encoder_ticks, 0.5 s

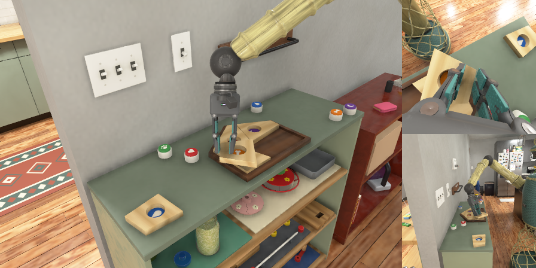R joints 132 17 44 102 -22 -53 95, 664 65 98, -24 33 -91, 81 59 0, 27. Torso joints 572. Base. Camera 200 622 582, 60 -60 -52, -73 -68 -5
3547,2238,2549,3208,1796,1445,3125,27,572,0,0,2048

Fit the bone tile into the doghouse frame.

3490,2271,2619,3183,1684,1220,2776,19,573,0,0,2048
